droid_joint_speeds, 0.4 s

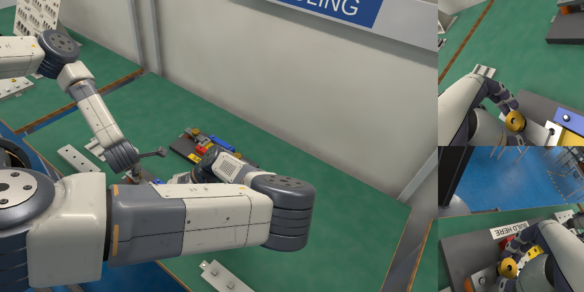R joints 70 35 -111 87 119 -51 -97, 413 -105 80, 2 3 -100, -62 78 1, 23, tips 15 26 124, 24 64 125, 6 65 125, -10 43 56, -22 41 51. L joints 71 13 -122 103 47 -96 159, 415 91 81, 0 0 -100, -59 -81 0, 34, tips 15 -22 125, 24 -72 125, 6 -72 125, -10 -40 66, -21 -39 59. Torso joints 856. Base. Camera 74 -478 832, 58 42 -70, 62 -78 4

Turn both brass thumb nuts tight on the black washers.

[0.08, 0.16, -0.16, 0.24, -0.08, 0.57, 0.75, 0.92, 0.000, 0.000, 0.000, 0.000, 0.000, 0.000, 0.000, 0.000, 0.000, 0.000, 0.000, 0.000, 0.000, 0.000, 0.000, -0.04, 0.23, -0.05, 0.26, -0.61, 0.19, -0.62, 0.77, 0.001, 0.004, -0.002, 0.000, 0.012, 0.000, 0.000, 0.012, 0.000, 0.000, 0.000, 0.000, 0.000, 0.000, 0.000, -0.002, 0.000, 0.000, 0.000]
